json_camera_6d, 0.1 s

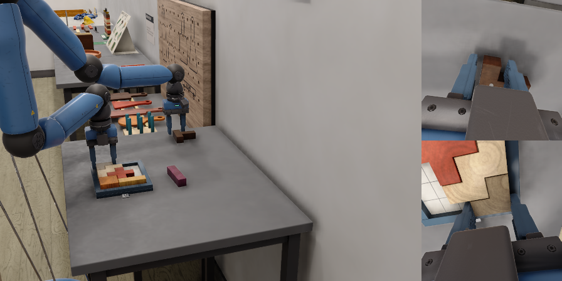R -344 73 1515, 1 93 36, -95 12 -29, 52. L -134 -40 1831, 0 93 37, 96 -10 25, 41. Base. Camera 653, 0 -93 -36
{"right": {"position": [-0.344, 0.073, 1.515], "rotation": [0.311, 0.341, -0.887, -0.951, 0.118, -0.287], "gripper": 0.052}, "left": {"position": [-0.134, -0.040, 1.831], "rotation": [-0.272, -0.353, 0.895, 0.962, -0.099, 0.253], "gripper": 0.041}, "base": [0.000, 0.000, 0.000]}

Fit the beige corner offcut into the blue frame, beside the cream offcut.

{"right": {"position": [-0.344, 0.074, 1.516], "rotation": [0.311, 0.343, -0.886, -0.950, 0.118, -0.288], "gripper": 0.069}, "left": {"position": [-0.134, -0.040, 1.832], "rotation": [-0.272, -0.353, 0.895, 0.962, -0.099, 0.253], "gripper": 0.005}, "base": [0.000, 0.000, 0.000]}
